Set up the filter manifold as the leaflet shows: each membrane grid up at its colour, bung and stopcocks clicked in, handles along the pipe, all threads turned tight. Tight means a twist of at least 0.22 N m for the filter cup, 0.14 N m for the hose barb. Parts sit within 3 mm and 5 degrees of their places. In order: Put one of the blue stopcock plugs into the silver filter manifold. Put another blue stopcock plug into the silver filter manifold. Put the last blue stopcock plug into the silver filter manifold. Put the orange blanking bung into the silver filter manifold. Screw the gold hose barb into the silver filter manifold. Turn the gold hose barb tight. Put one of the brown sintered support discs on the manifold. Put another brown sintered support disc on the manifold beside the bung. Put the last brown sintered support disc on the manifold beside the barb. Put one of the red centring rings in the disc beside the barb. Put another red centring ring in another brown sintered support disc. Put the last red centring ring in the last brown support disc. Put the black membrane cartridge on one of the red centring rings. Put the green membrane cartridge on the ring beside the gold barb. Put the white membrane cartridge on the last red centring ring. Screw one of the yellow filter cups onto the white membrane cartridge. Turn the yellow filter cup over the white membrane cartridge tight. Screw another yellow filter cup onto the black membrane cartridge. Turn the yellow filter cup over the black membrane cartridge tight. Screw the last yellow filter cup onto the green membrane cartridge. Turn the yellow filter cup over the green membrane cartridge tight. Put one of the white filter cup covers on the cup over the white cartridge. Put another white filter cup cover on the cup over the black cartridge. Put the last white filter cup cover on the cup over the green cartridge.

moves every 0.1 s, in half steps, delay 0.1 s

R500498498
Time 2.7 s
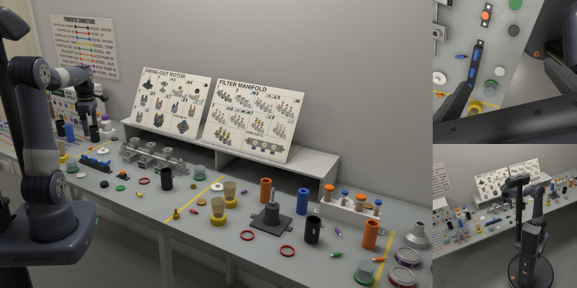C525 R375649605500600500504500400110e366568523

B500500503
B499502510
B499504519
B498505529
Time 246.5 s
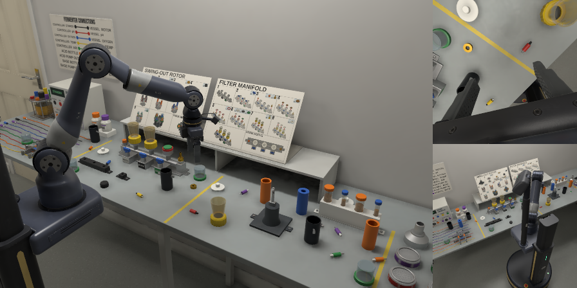C525 R486659560500600501539501408082e412564541

R558524412500448498500
R557538418498450498500
R551550425498454500500
R539562441500464500500
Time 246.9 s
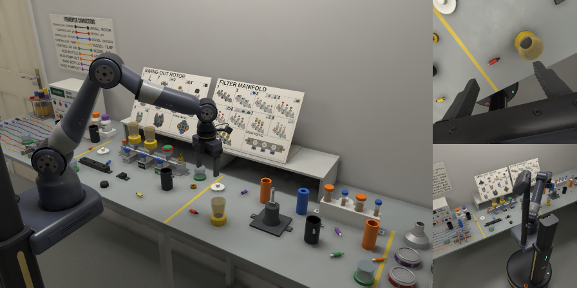C525 R499665540500600501571501430082e423571534

R528570457500474498500
R515556479498486498500
R504536493
R500516500
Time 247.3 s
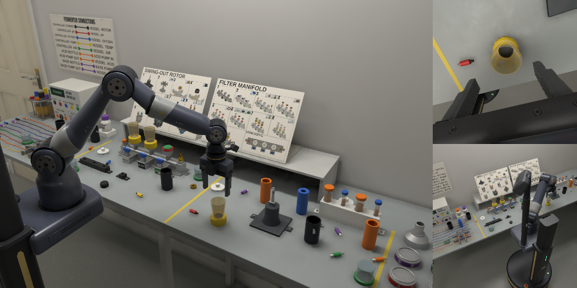C525 R506679530500600500584500446082e432579530

R498504500
hold
hold
hold
hold
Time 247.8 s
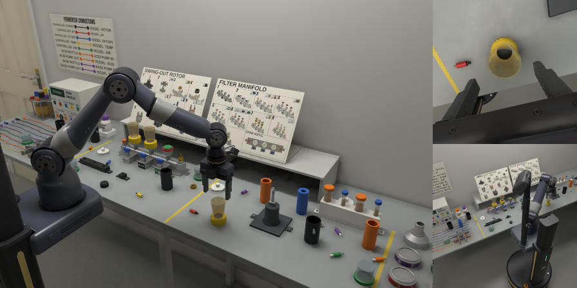C525 R506681530500600500584500446082e433580530

R497498503
hold
hold
hold
R500508502
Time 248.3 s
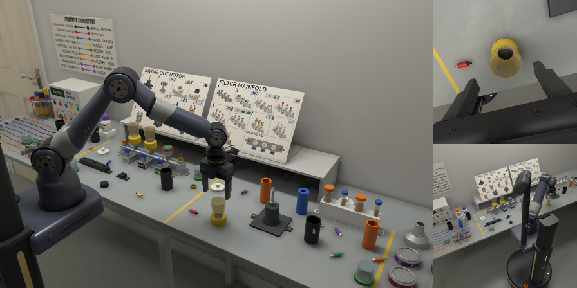C525 R506681530500600500584500446082e433580530

R503520503
R505534505
R505544503
R502550502
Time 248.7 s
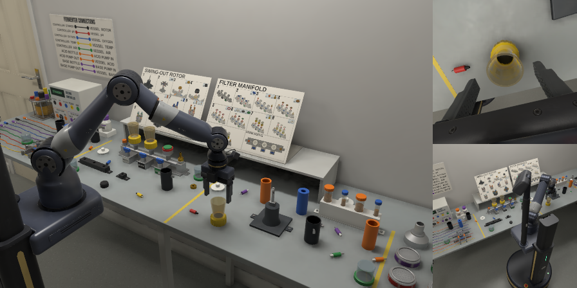C525 R507687531500600500584500446082e435582530

R500550500
R498552502
R498552500
R498548500
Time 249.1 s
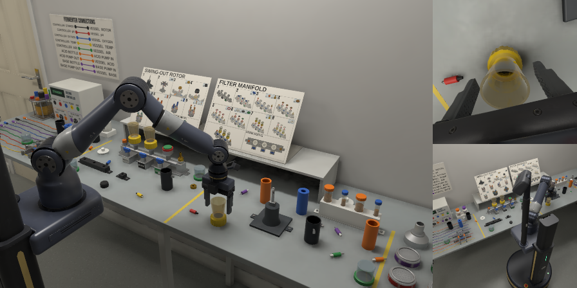C525 R508698531500600500584500446082e440588531

R498544500
R498530500
R498520500
R498510500
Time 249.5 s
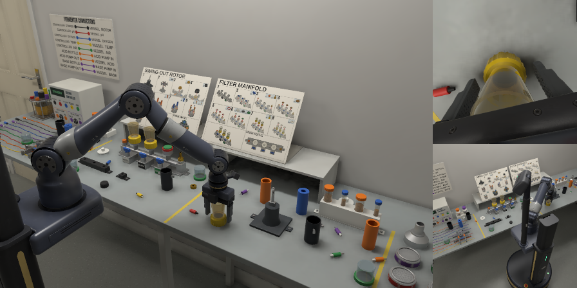C525 R508707531500600500584500446082e443593531

hold
hold
R498498502500500500468
hold
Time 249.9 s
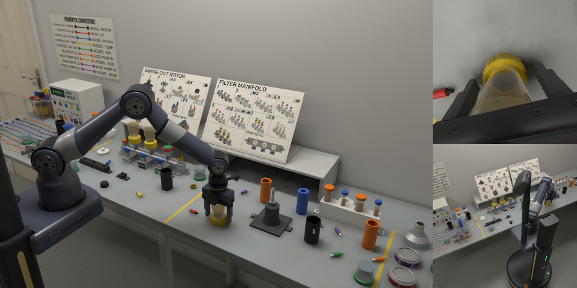C525 R507708531500600500584500446081e444594531

R498498500
hold
hold
hold
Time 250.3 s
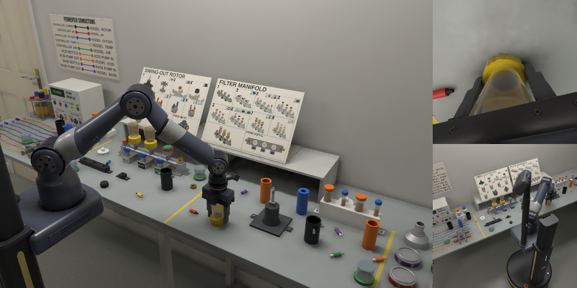C525 R507708531500600500584500446058e443594531

hold
R498498500500500500490
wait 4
R500486502
R498470502500498498500
R495446505500496498500
R491424512500490500500
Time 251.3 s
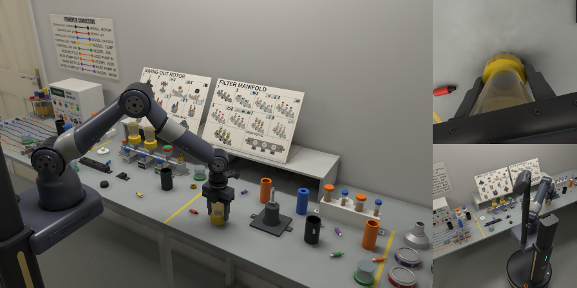C525 R507705531500600500584500447058e442592531

R484412527500478502500
R475412540500468502500
R466422554502456500500
R457434568502446500500
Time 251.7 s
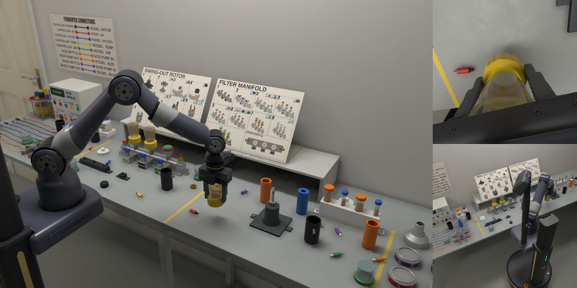C525 R504687537500600500592500460058e434581533

R453450576500440500500
R452460582500436500500
R449470585500432500500
R447478585500432500500
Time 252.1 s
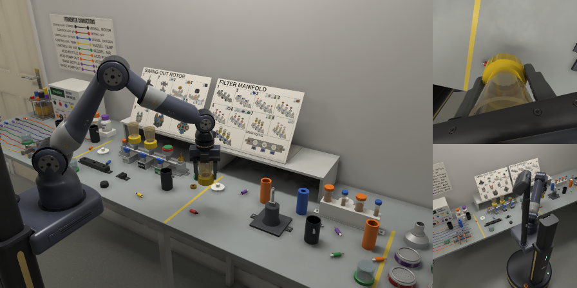C525 R495676554501600500600499505058e423572541

R447486587502430502500
R446490589502430502500
R448494589500430500500
R447498587500430500500
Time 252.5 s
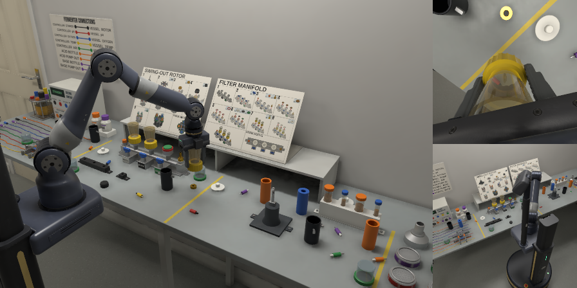C525 R483672573500600500583500555058e416568548

R446500589502428500500
R449498587502430500500
R449498587502430500500
R449500587500430500500
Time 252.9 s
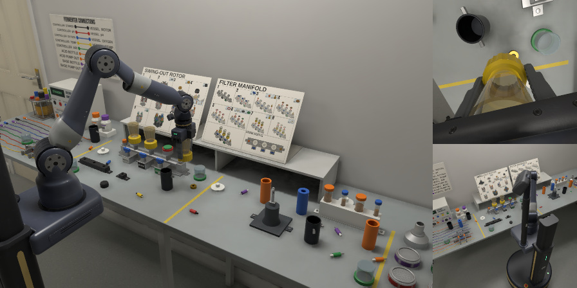C525 R472672593500600500542500591058e411567557

R446500589500430500500
R446500589502430500500
R449502587502430502500
R449504585500430502500
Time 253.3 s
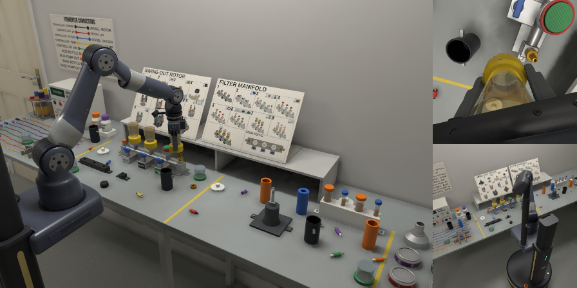C525 R460672613500600500489500599058e406568566

R453504578500436500500
R459506569502444500500
R471508547502460500500
R482510527502478500500
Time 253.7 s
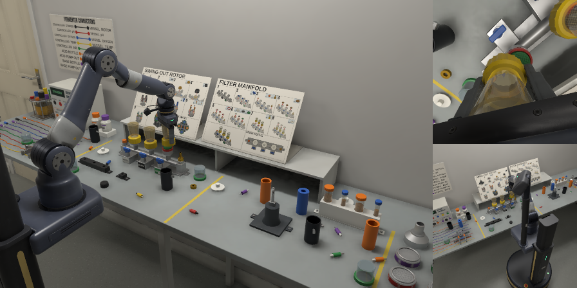C525 R450674631500600500443500582058e403572575

R492504510502492500500
hold
hold
R501498496500500500500
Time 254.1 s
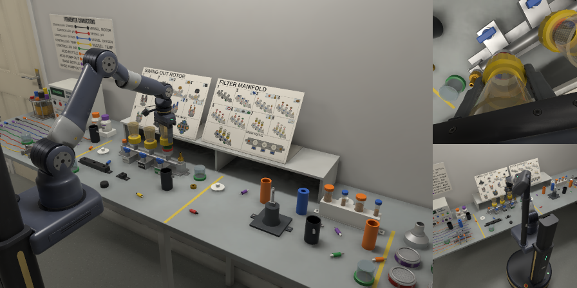C525 R447675635500600500435500576058e403573577

hold
R500506498
R500516498
R500520498
R500518498
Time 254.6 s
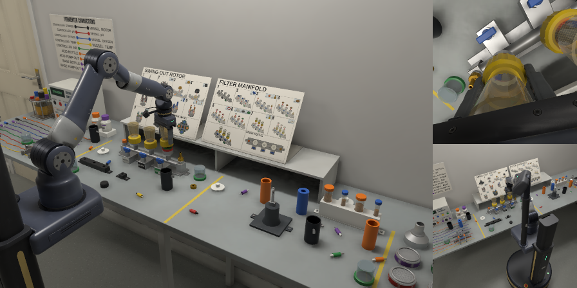C525 R448678635500600500435500576058e403574578

R500516498
R500516498
R500518498
R498520498
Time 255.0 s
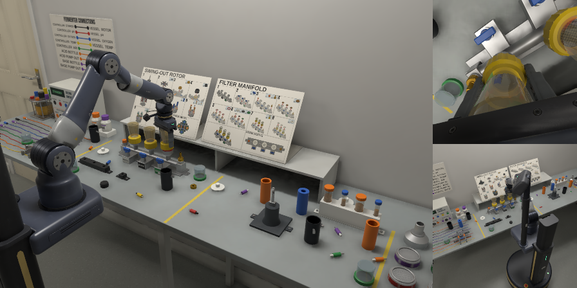C525 R448681635500600500435500576058e404575579

R498526498
R498532498
hold
hold
